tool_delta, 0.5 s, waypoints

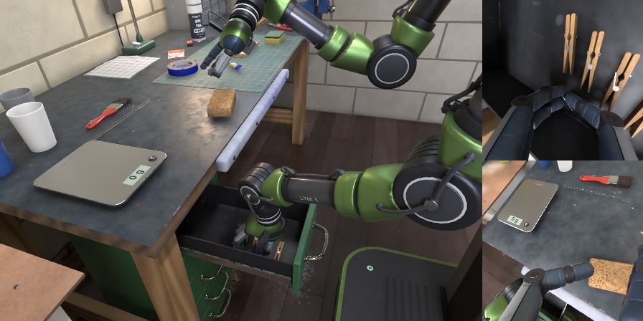R -95 272 680, -60 78 -18, -16 11 98, 59, tips 0 27 116, 12 103 128, -12 103 128. L -39 669 522, -49 87 7, 86 50 -13, 0, tips 0 12 144, 12 -5 145, -12 -5 145. Camera 691, -4 59 81, 100 7 0

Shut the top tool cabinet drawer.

R500500500500500500499t500500500i500499501m500500500 L509483352530505506545t500519502i500474502m500475501
